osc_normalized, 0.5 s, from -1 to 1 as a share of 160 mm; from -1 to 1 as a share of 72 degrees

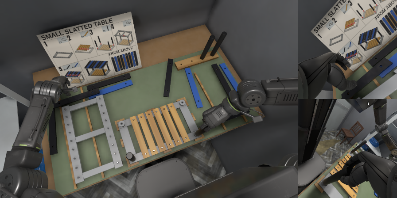R 274 -179 202, 0 0 -100, -17 99 0, 18, tips 11 23 105, 20 54 105, 5 53 105, -9 36 46, -19 35 42. L 655 318 137, 0 0 -100, -100 0 0, 38, tips 13 -14 104, 20 -65 105, 6 -64 105, -9 -34 55, -19 -34 49. Base. Camera 211 103 847, 35 -15 -92, -35 -94 2

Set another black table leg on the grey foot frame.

[0.054, -0.030, 0.170, 0.000, 0.002, -0.021, 0.44, -0.022, -0.129, 0.034, 0.005, 0.072, 0.022, 0.002, 0.068, 0.028, 0.000, 0.000, 0.000, 0.000, 0.000, 0.000, 0.000, 0.000, 0.000, 0.000, 0.000, 0.000, 0.06, 0.000, 0.000, 0.000, 0.000, 0.000, 0.000, 0.000, 0.000, 0.000, 0.000, 0.000, 0.000, 0.000, 0.000, 0.000, 0.000, 0.000, 0.000]
